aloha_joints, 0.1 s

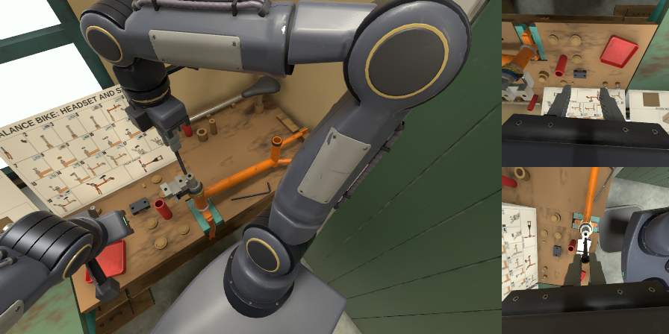R joints 1 -3 22 104 -18 86 -65, 332 -199 1135, 1 0 -100, -100 5 -1, 12. L joints -45 13 4 125 -40 40 54, 338 -2 1023, 40 -16 -90, 37 93 0, 45. Torso joints 511. Base. Camera 15 -56 1512, 34 -43 -83, -78 -62 0
[-0.792, 0.235, 0.064, 2.182, -0.706, 0.703, 0.949, 0.41, 0.024, -0.053, 0.378, 1.816, -0.316, 1.498, -1.131, 0.11, 0.511, 0.000, 0.000, 0.000]

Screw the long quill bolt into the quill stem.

[-0.792, 0.234, 0.064, 2.183, -0.707, 0.702, 0.950, 0.41, 0.025, -0.052, 0.376, 1.839, -0.313, 1.475, -1.127, 0.00, 0.511, 0.000, 0.000, 0.000]
